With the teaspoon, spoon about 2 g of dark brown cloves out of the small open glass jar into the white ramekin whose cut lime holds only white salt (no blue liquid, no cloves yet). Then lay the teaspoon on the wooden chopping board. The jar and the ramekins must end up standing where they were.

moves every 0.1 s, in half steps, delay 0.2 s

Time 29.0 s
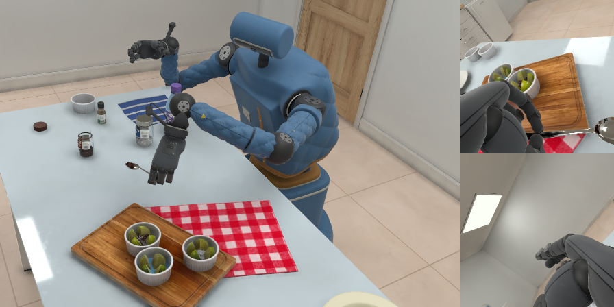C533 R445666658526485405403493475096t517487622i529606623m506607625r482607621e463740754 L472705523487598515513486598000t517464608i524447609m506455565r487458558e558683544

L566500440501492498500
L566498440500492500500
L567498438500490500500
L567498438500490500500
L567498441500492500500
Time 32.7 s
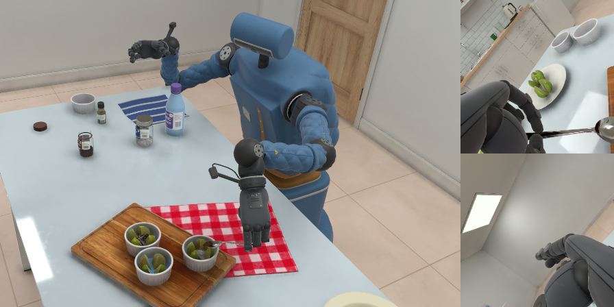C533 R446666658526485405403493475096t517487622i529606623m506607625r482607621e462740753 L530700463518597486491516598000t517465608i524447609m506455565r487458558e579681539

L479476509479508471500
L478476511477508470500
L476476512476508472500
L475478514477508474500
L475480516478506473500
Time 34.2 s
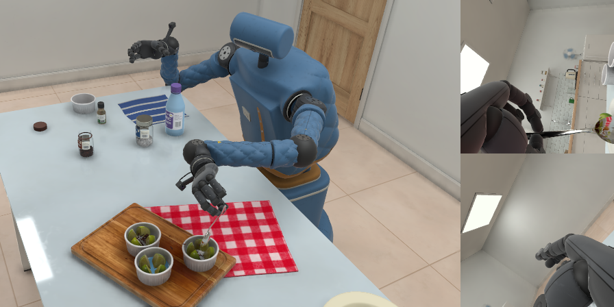C533 R445666658526485405403493475096t517487622i529606623m506607625r482607621e462740753 L512685473564538434537560571000t517465608i524447609m506455565r487458558e568681541

hold
hold
hold
hold
L504496502
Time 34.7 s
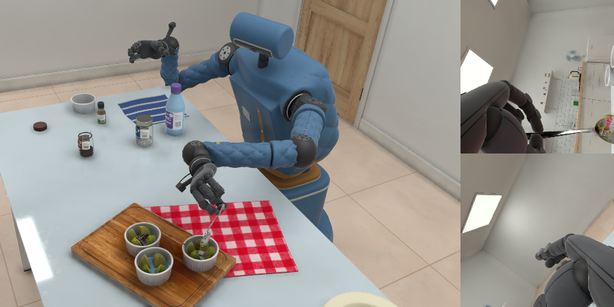C533 R445666658526485405403493475096t517487622i529606623m506607625r482607621e462740754 L512685473564537433539560570000t517465608i524447609m506455565r487458558e568681541

hold
hold
hold
L498494508500502500500
L489490517498508499500
L477484531499514497500
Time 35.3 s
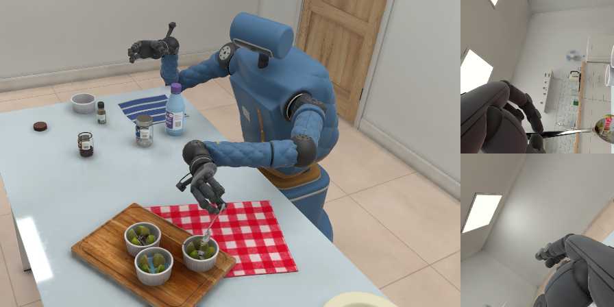C533 R445666658526485405403493475096t517487622i529606623m506607625r482607621e462740754 L512685473564537433539560570000t517465608i524447609m506455565r487458558e568681541

L466482543500518496500
L454482557497520496500e488490505
L445486566497522496500e478490507
L439490569498522495500e468488510
L436494570500520496500
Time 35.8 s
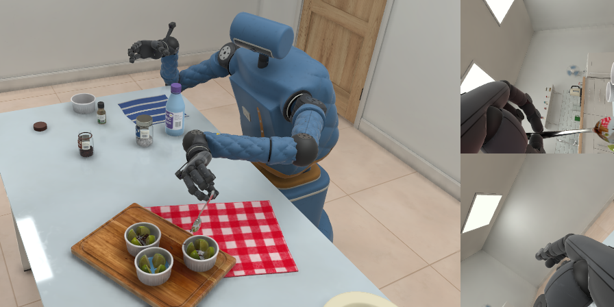C533 R445666658526485405403493475096t517487622i529606623m506607625r482607621e462740754 L502681484554534423551560562000t517465608i524447609m506455565r487458558e568679542

L439492569500518496500
L439494569500518496500
L440494568499518497500
L440492568499518497500e453490520
L438490567500516496500e451488524
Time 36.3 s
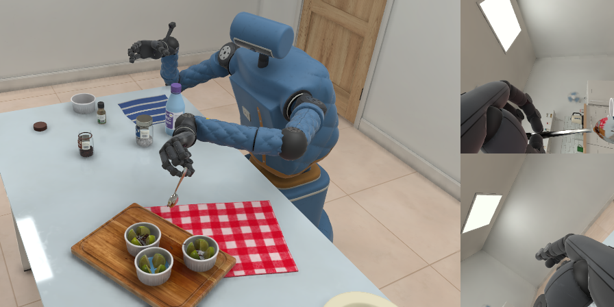C533 R445666658526485405403493475096t517487622i529606623m506607625r482607621e463740754 L484679503540531414564558551000t517465608i524447609m506455565r487458558e558677545

L438490567500518496500e448494525
L438496567500518496500e450496526
L440494568500518496500e451494528
L438494567500518496500e449494532
L438494567500518496500
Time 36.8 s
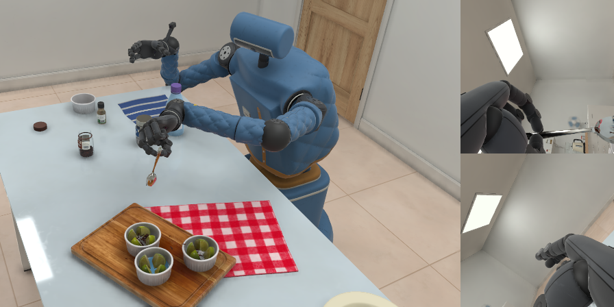C533 R446666658526485405403493475096t517487622i529606623m506607625r482607621e462740754 L466678522527529408574555539000t517465608i524447609m506455565r487458558e545674552

L438496567500518496500
L437496568500518496500
L437496568500516496500
L439496569500518496500e452498545
L440498568500518496500e459496544
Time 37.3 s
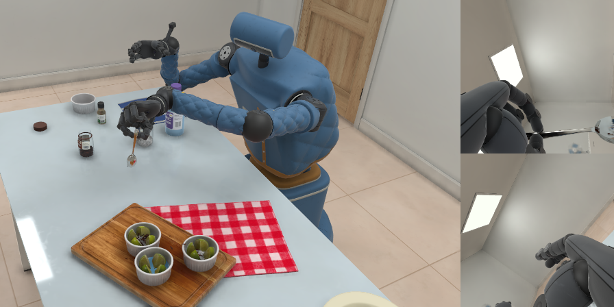C533 R446666658526485405403493475096t517487622i529606623m506607625r482607621e462740753 L448677541513528405582552526000t517465608i524447609m506455565r487458558e533674562

L438496567499518497500e457500547
L438498567502518496500e455504551
L438498567502518496500e456506554
L438498567500518496500e457510556
L439498569500518496500e459510560
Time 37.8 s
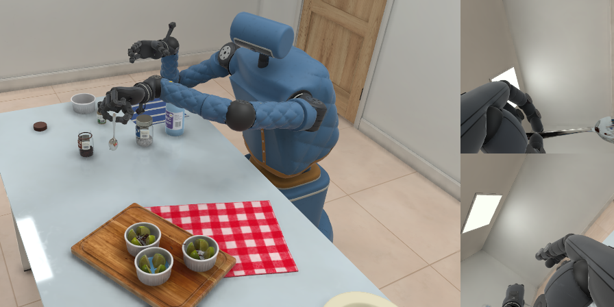C533 R446666658526485405403493475096t517487622i529606623m506607625r482607621e462740753 L430677560498529404587548513000t517465608i524447609m506455565r487458558e522673575

L439496569500518496500
L440496568500518496500e460520567
L441498564500518496500e465524567
L445498557500520496500t503496498
L455500546503520495500
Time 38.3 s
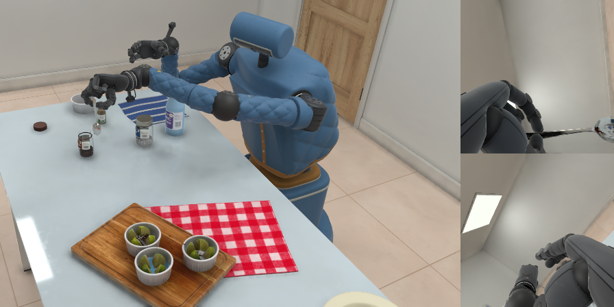C533 R445666658526485405403493475096t517487622i529606623m506607625r482607621e463740753 L412677579485529406590543499000t517465608i524447609m506455565r487458558e512676592

L466504534503520495500
L478504520500516496500
L488504510501510498500
L498500504500506500500
hold
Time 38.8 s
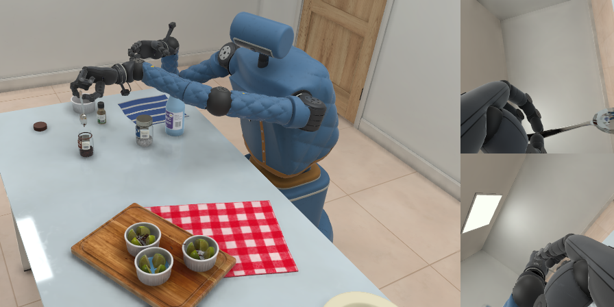C533 R446666658526485405403493475096t517487622i529606623m506607625r482607621e462740753 L401678589472531409591539485000t518465608i524447609m506455565r487458558e509678599

hold
hold
hold
L503498499
hold
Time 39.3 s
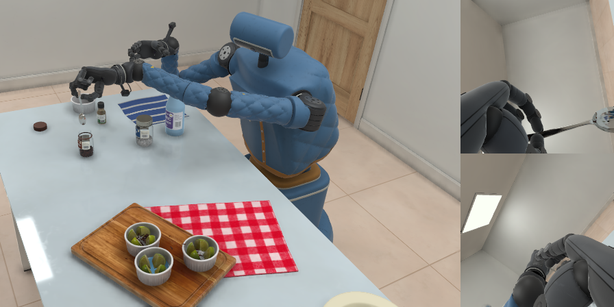C533 R446666658526485405403493475096t517487622i529606623m506607625r482607621e462740753 L400679590470531410591539483000t518465608i524447609m506455565r487458558e510678599

hold
hold
hold
hold
L505498498
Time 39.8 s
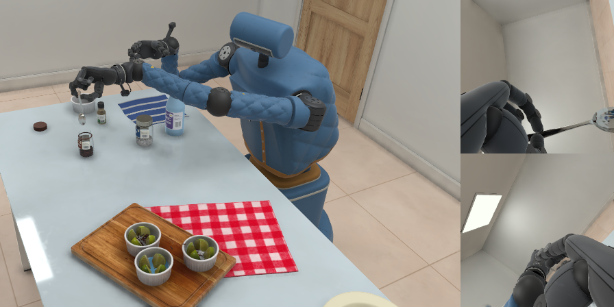C533 R446666658526485405403493475096t517487622i529606623m506607625r482607621e462740753 L400679590470531410591539483000t518465608i524448609m506455565r487458558e509678599

Lt501495498
hold
hold
hold
hold
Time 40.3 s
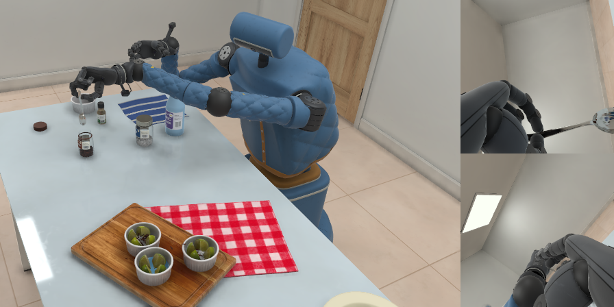C533 R446666658526485405403493475096t517487622i529606623m506607625r482607621e462740753 L400679590470531410591539483000t518465608i524448609m506455565r487458558e510678599

hold
hold
hold
L503500499499500497500
L502502496497502492500
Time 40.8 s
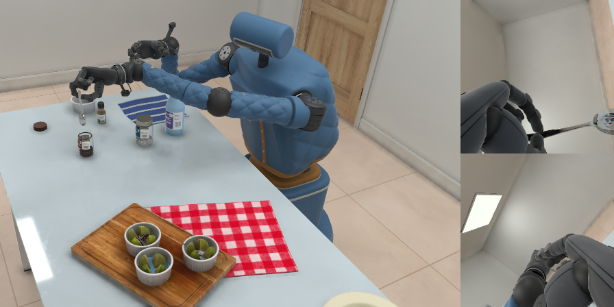C533 R446666658526485405403493475096t517487622i529606623m506607625r482607621e462740753 L400679590470531410591539483000t518465608i524448609m506455565r487458558e510678599

L502506496497502489500
L502512496495502488500
L503522499496502491500
L504532497497502496500
L504538497498502499500
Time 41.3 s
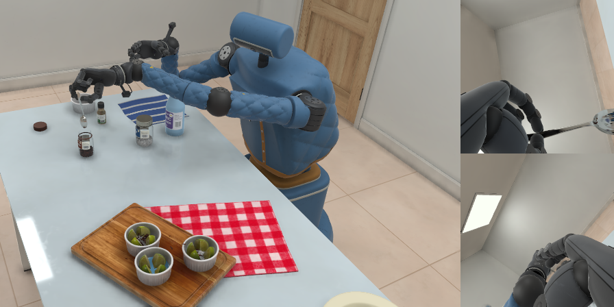C533 R446666658526485405403493475096t517487622i529606623m506607625r482607621e462740753 L400681589471531409593531481000t518465608i524448609m506455565r487458558e509679599

L504538497498500499500
L502536496
L500536496
L501534494
L502532492502500501500e498514504
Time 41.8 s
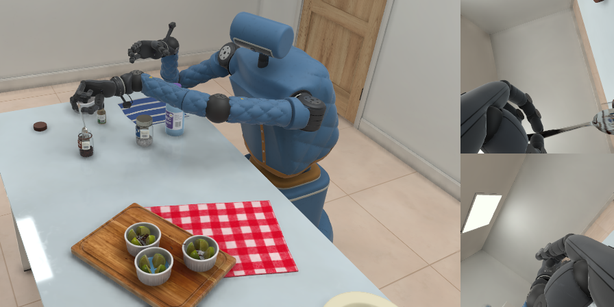C533 R446666658526485405403493475096t517487622i529606623m506607625r482607621e462740753 L400692589471530409593529480000t518465608i524448609m506455565r487458558e509684597

L502532492
L502530492503500499500
L503524495508500497500
L503514495514502496500
L501508494520502492500
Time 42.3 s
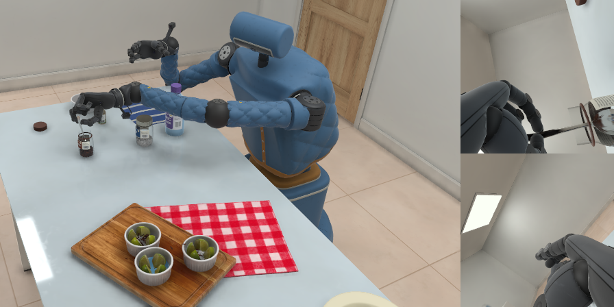C533 R445666658526485405403493475096t517487622i529606623m506607625r482607621e463740753 L399702587471531409594529480000t518465608i524448609m506455565r487458558e509688596

L502504492523500492500t500496498
L503502495523500492500
L504504493523502492500
L503500490523502494500
L502494488523502494500
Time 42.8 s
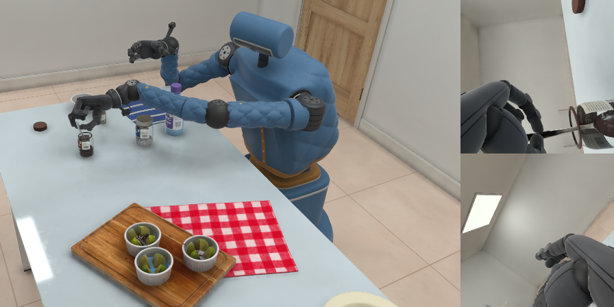C533 R445666658526485405403493475096t517487622i529606623m506607625r482607621e463740753 L398705586474550417596525485000t517465608i524448609m506455565r487458558e509687596

L501486485521502495500
L499478484520502497500
L500476482519502499500
L502478483519502499500
L505482482518500500500
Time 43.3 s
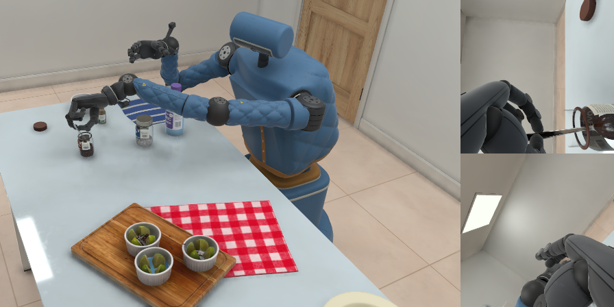C533 R445666658526485405403493475096t517487622i529606623m506607625r482607621e463740753 L397703582475567430596523488000t517465608i524448609m506455565r487458558e509684598

L507480483517498502500
L510480485516496504500
L512480486513494505500e502486501
L516484483512488507500e501486498
L516484483514484507500
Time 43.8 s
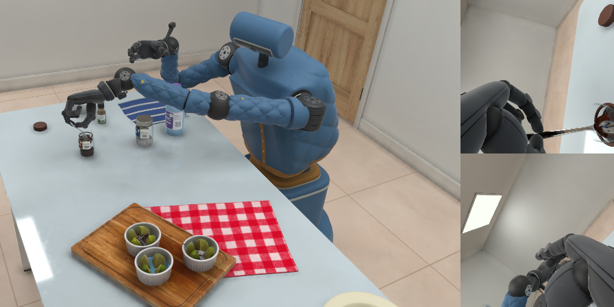C533 R445666658526485405403493475096t517487622i529606623m506607625r482607621e463740753 L397699579475577441596526493000t517465608i524448609m506455565r487458558e509680598

L518488482515482506500
L522490480515480506500
L525496479518478505500
L526500480522476505500
L527502478525474504500
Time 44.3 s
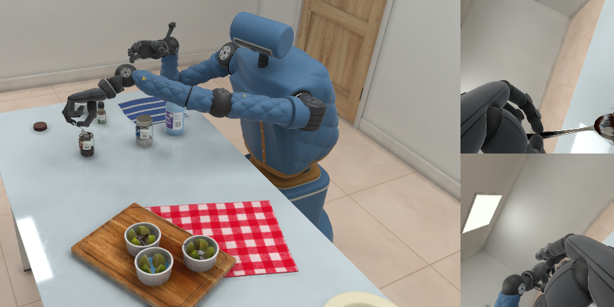C533 R445666658526485405403493475096t517487622i529606623m506607625r482607621e463740753 L401696574480583448594531513000t517465608i524448609m506455565r487458558e510677597

L527506478525474504500
L527510483525474504500
L529512484526474502500
L532512487526474502500
L531512489524474501500
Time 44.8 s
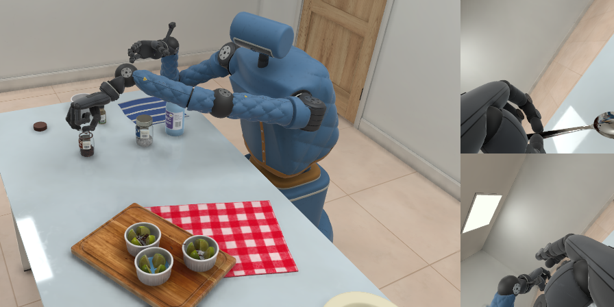C533 R445666658526485405403493475096t517487622i529606623m506607625r482607621e463740753 L406698569487593465586528542000t517465608i524448609m506455565r487458558e511677595

L530514491525476500500
L530512495527476501500
L528512494529478502500
L527510496530480502500e503492490
L526510498533482502500e508492489
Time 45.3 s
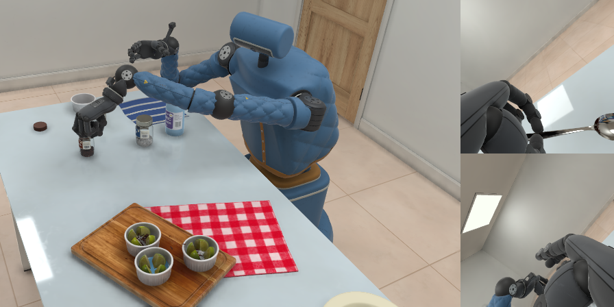C533 R445666658526485405403493475096t517487622i529606623m506607625r482607621e463740753 L413703567493599487573514567000t517465608i524448609m506455565r487458558e512677592

L524508497532484503500e506498485
L518510500526488502500e502502492
L515504501518492500500
L511500501509496500500
L508498502
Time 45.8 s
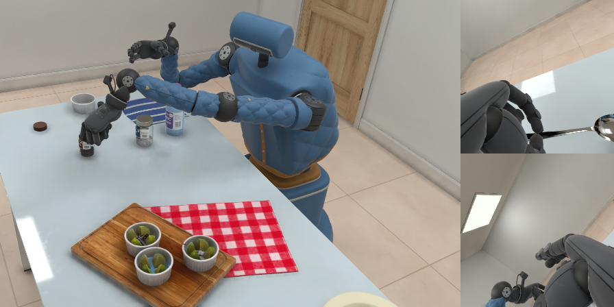C533 R445666658526485405403493475096t517487622i529606623m506607625r482607621e463740754 L417706567491599512562496578000t517465608i524448609m506455565r487458558e514676588

hold
hold
hold
hold
L509500500
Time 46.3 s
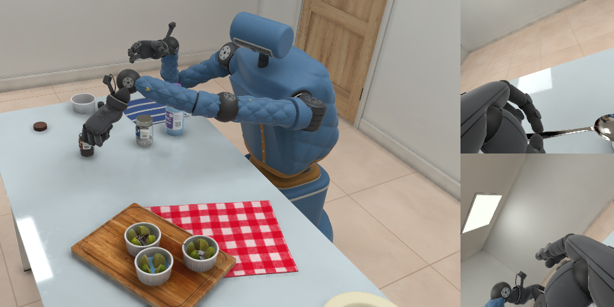C533 R445666658526485405403493475096t517487622i529606623m506607625r482607621e463740753 L417706568491599515561494579000t517465608i524448609m506455565r487458558e514676587

hold
hold
hold
L514498494502498501500
L524498485503496499500
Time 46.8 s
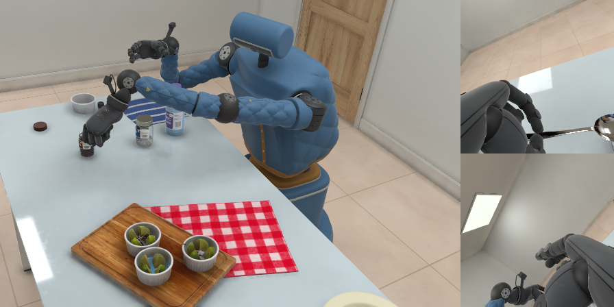C533 R445666658526485405403493475096t517487622i529606623m506607625r482607621e463740753 L418706568491599514561494579000t517465608i524448609m506455565r487458558e514676586

L536500471504494497500
L546498463505494496500
L559496448507492495500
L567494441508490493500
L574496437508488493500e542500445
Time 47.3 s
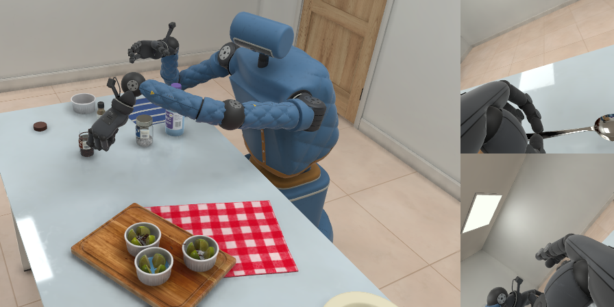C533 R445666658526485405403493475096t517487622i529606623m506607625r482607621e463740753 L426706561493598517558490581000t517465608i524448609m506455565r487458558e521678573

L574496437508488493500t502495497
L572496436505488494500
L571496438505488496500
L572498436504488497500
L571498438503490499500
